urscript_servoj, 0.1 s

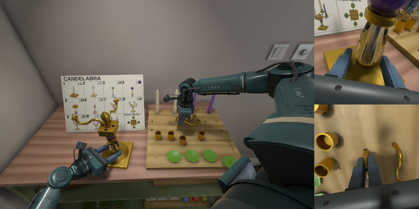R joints 91 72 -114 92 -89 64 -37, 440 -435 71, 5 4 -100, 82 -57 1, 7. L joints 27 8 -43 74 83 -39 114, 502 -107 44, 28 -90 -33, -96 -29 0, 54. Torso joints 485. Base. Head -35 37. Camera 99 -50 567, 65 -46 -61, -58 -81 0
servoj([1.5935, 1.2544, -1.9912, 1.5978, -1.5481, 1.1163, -0.6374]) # right
rq_move(238) # right
servoj([0.4684, 0.1379, -0.7493, 1.2949, 1.4412, -0.6886, 1.9980]) # left
rq_move(129) # left
set_torso([0.485])
set_base([0.000, 0.000, 0.0000])
set_head([-0.6192, 0.6512])

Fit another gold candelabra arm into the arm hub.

servoj([1.6074, 1.2553, -1.9871, 1.6140, -1.5567, 1.1402, -0.6108]) # right
rq_move(254) # right
servoj([0.4696, 0.1376, -0.7544, 1.2854, 1.4338, -0.6911, 2.0028]) # left
set_base([0.000, 0.000, 0.0002])
